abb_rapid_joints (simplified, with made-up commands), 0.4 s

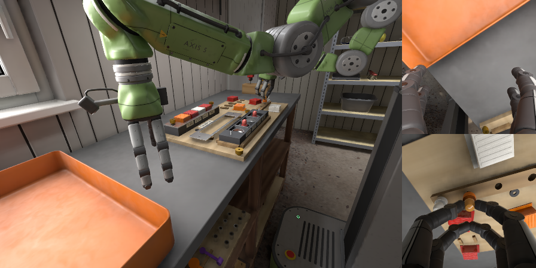R joints -2 -20 25 109 131 128 60, 421 -203 925, 20 -6 -98, 27 96 0, 11, tips 19 -12 146, 18 15 146, -18 6 143, -18 -4 143. L joints 50 34 1 75 124 143 -141, 413 597 967, 0 0 -100, 83 -56 0, 126, tips 18 74 147, 18 -74 147, -18 -74 147, -18 74 147. Torso joints 818. Base. Camera 144 801 1152, 52 -75 -40, -83 -55 -6
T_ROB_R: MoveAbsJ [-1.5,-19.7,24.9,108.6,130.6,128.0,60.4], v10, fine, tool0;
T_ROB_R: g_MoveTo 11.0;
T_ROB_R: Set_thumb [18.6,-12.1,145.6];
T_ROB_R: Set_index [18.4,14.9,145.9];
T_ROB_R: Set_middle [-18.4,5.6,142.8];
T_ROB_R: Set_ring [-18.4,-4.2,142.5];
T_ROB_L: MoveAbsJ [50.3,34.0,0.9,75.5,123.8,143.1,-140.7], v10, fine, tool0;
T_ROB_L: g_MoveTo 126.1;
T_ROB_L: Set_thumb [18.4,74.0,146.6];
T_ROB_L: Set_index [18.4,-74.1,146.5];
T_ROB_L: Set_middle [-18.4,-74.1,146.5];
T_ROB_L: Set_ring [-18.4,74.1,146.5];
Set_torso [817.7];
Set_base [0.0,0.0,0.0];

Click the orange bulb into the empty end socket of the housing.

T_ROB_R: MoveAbsJ [-10.2,-21.2,34.1,108.8,117.4,143.7,57.0], v200, fine, tool0;
T_ROB_R: g_MoveTo 0.0;
T_ROB_R: Set_thumb [18.6,9.9,134.6];
T_ROB_R: Set_index [18.4,-18.1,127.9];
T_ROB_R: Set_middle [-18.4,-17.3,128.8];
T_ROB_R: Set_ring [-18.4,18.8,128.5];
T_ROB_L: MoveAbsJ [50.3,34.1,0.9,75.4,123.8,143.0,-140.6], v10, fine, tool0;
